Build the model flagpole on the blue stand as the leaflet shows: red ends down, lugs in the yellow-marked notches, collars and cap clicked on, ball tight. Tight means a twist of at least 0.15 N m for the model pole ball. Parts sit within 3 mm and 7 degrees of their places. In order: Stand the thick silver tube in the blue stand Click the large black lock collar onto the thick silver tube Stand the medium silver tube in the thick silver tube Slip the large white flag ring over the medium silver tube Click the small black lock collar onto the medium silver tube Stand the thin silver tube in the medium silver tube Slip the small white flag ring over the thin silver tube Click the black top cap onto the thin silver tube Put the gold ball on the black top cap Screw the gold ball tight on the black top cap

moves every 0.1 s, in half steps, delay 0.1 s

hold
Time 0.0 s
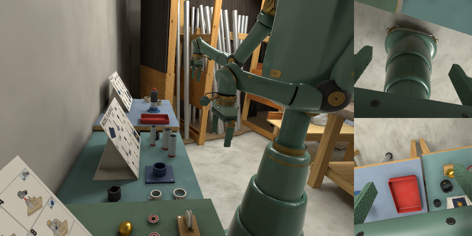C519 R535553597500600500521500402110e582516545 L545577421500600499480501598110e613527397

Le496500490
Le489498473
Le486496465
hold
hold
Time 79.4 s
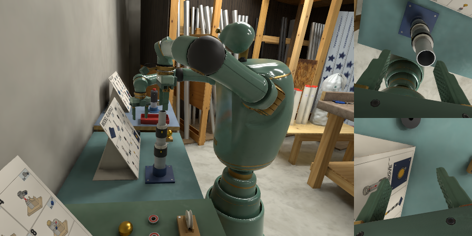C519 R452611549500600500585500552065e508545592 L492558449499600501474499597063e520506385

R473572573502532502500 L517508393
R479576555502528502500 L519516393
R489562532500518502500 L519518395
R495544512 L517520395
R500522500 L517520397
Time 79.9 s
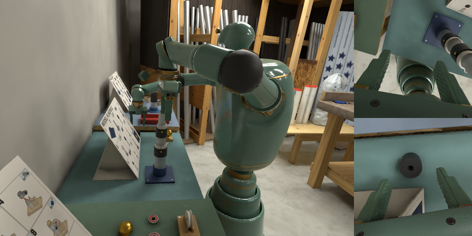C519 R447628564500600499595500530065e510554593 L496560422499600501474499597063e537512365

L519520397
L519520399
L516520405
L511514426
L508510448
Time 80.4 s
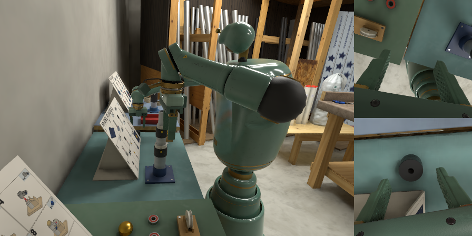C519 R447630564500600500595500530065e510556593 L500565396499600501474499597063e555522353

L505506474
hold
hold
hold
R498514500
R496528500
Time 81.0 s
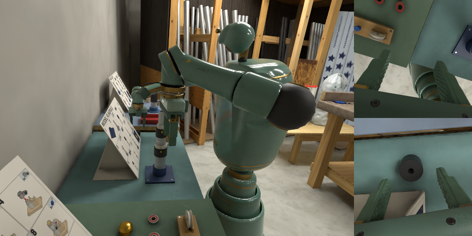C519 R447630564500600500595500530065e510556593 L501566391500600501474499597063e560525351

R496542500
R498546500
R500542500
R500530500
R500514500502502500500
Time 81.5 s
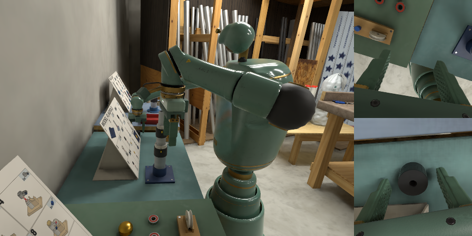C519 R446641564500600500595500531065e509561588 L501566391500600500474499597063e559525351

hold
R502500500500500500500
R502500500
R500500500500500500460
R500498500500500500460
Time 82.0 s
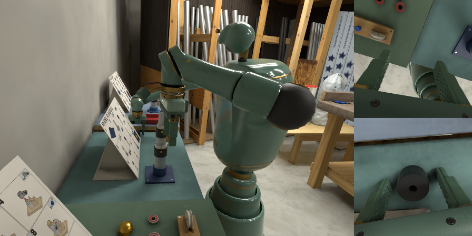C519 R446643564500600500595500530065e509563588 L501566391500600500474499597063e559525351

R502498500500500500460
R502498500500500500490
R500496500500500500490
R500480500500500500490
R502458496
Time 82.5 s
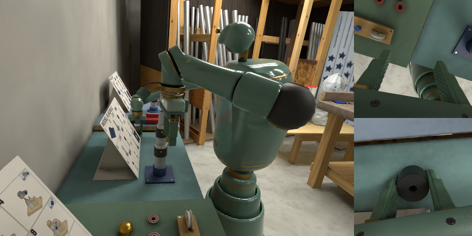C519 R446643563500600500595500530039e509562588 L501566391500600500474499597063e559525351

R509432482
R518414463
R527410439
R536412420
R542418410
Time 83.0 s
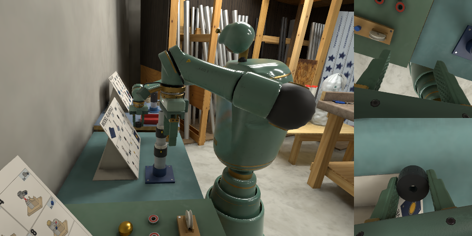C519 R450623554500600500595500530039e510554592 L501566391500600500474499597063e559525351

R544422406
R544424402
R542428402
R545426400
R545424400
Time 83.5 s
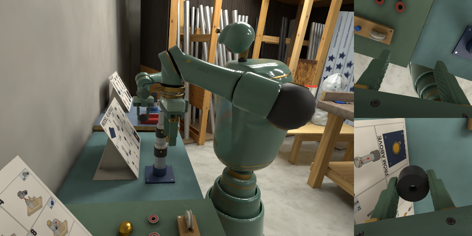C519 R461602528500600500595500530039e505546588 L501567391500600500474499597063e559525351

R542426402
R543426400
R545424400500500500500
R544426402
R542426404
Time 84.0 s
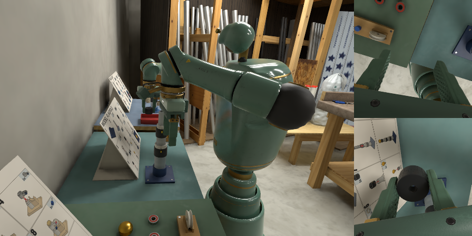C519 R472582502500600500595500530039e497536572 L501567391500600500474500597063e559525351

R542426404
R542426402
R544426402
R542428404
R542434406
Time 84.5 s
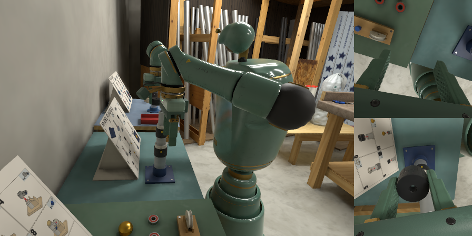C519 R483563476500600501595500530039e494524548 L501567391500600500474500597063e559525351

R540450408
R538470416
R525502445
R511522476
R502522494
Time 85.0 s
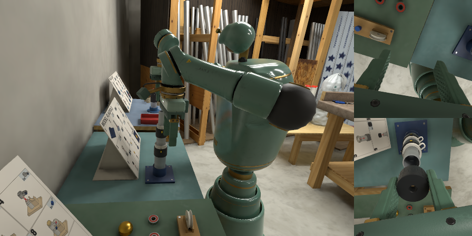C519 R492555455500600500595500530039e498516526 L501567391500600501474499597063e559525351

hold
hold
hold
R498514508
R495530514
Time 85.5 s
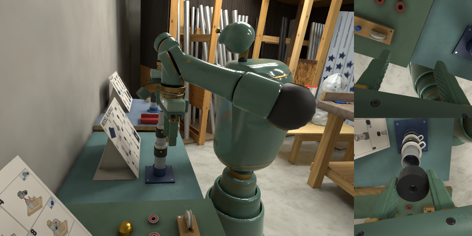C519 R492557455500600500595500530039e498518526 L501566391500600501474499597063e559525351

R495536514
R498534510
R500528504
R502520500
R502510500
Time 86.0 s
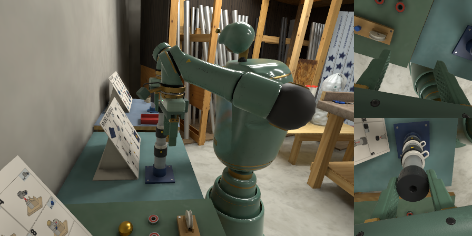C519 R491566457500600500595500530039e496524529 L501567391500600501474499597063e559525351

hold
hold
R500508502
R500516500
R502520500
R502520500
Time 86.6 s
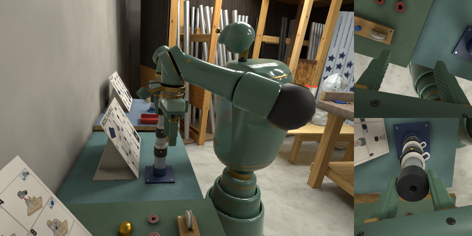C519 R491569457500600500595500530039e495526529 L501566391500600500474499597063e559525351

R500520502
hold
R498508500
R500502500
R500500500
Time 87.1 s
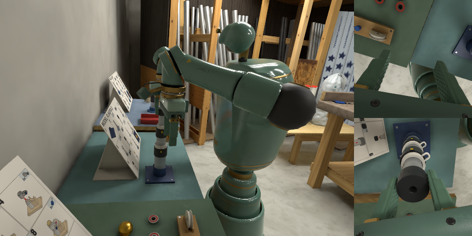C519 R491569457500600499595500530039e495526529 L501567391500600500474499597063e559525351

hold
hold
R500500502500500500531 L502498500500500500503
hold
L500500500
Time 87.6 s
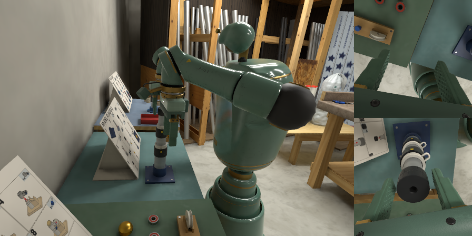C519 R491569458500600500595500530068e495526529 L501566391500600501474499597066e560525351

hold
R502496500 L500500502
R502480500 L499498516498504504500
R502462504 L494498534498514510500
R503446522500496500500 L490498552497534526500
R504446546500488500500 L485500563496552542500
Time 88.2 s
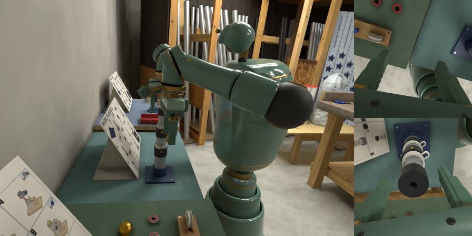C519 R491566458500600500595500530070e496523529 L500566394496600500478500598066e558525351

R504484578500472500500 L483498569502562552500
R507532602502456500500 L483496571508566552500
R507560610502444500500 L485494573514566553500
R507568610500438498500e499546610 L487492575520566551500
R509570607502436498500 L491490576526566547500
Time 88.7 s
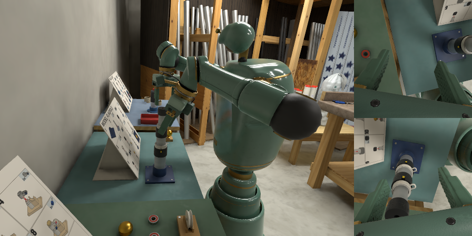C519 R492566479499600500582501558070e494523550 L496566413457589515533499595066e564531349

R509570607502436498500 L492490578532566545500
R507570604502440498500 L496490578536564540500
R506566598500442498500 L499490574538562536500
R506564596500444500500 L501490570541558530500
R508564598500442500500 L501488568543556524500
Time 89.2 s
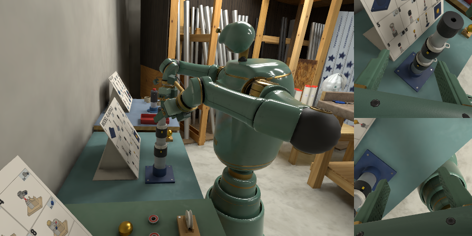C519 R494584506500600500538500593070e500532579 L494564433452559565581499559066e572536348

R508564598502442498500 L499490558533540518500
R507566602502440500500 L496494546522522509500
R507568604500440500500 L499496528e476516505
R507568602500440500500 L501498512504502502500
R508568594500448500500
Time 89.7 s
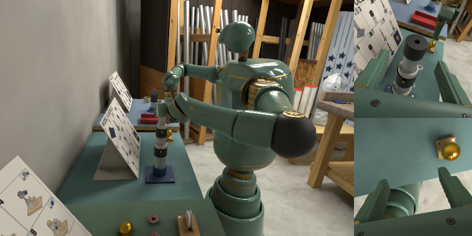C519 R496602533500600500484500599070e517538602 L494562447471535589595500531066e563540349

R506566582500462500500 L502500500500500500500
R505558562500476500500
R504546536
R501526516502498500500
R500510504
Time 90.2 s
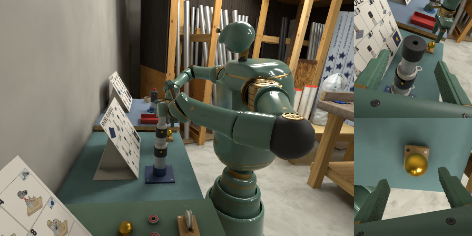C519 R497619552500600499454501589070e531542613 L494562447471534589595500531066e563540349

L500498500
L500498500
hold
R500510502500486502500 L498502510
R502528502500462500500 L495508526
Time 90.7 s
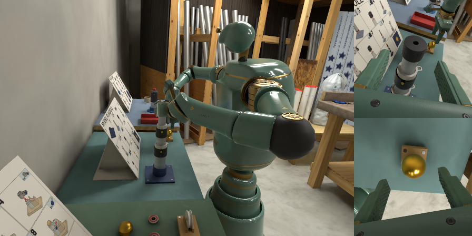C519 R497620553500600500453500588070e531543613 L494562447471534589595500531066e563540349

R502546502500458500500 L490514540
R500558502500472500500 L488516546
R502556502500486500500 L486516543
R502544502 L488514540
R500524500 L493508526
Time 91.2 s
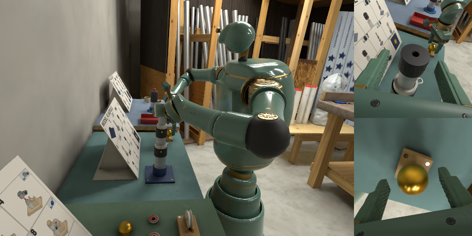C519 R497633554500600501432500574070e529547611 L491566458471534589595500531066e553542352

R500510498
hold
hold
R500498502498500502460 L502500500500500500460
R500498502498500500460 L500500500500500500460
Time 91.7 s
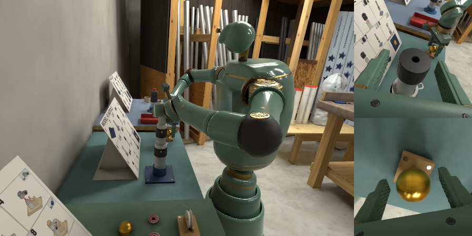C519 R497636553500600500432500574068e528549611 L490567460471534589595500531066e549542354

R502498500500500500460 L500500500500500500460
R500500498500500500490 L502500500500500500461
R500500498500500500490
R500488500500500500490
R502470500e502482504
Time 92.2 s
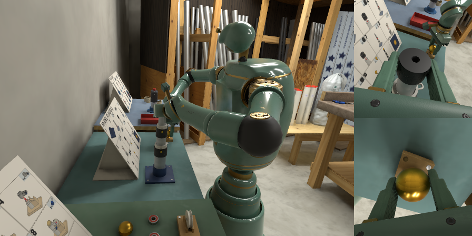C519 R497636553500600500432500574043e528549611 L490567460471534589595500531039e549542354

R502442500500496500500
R500416498500490500500
R500396490500472500500
R501384480502448498500
R499382468502428498500
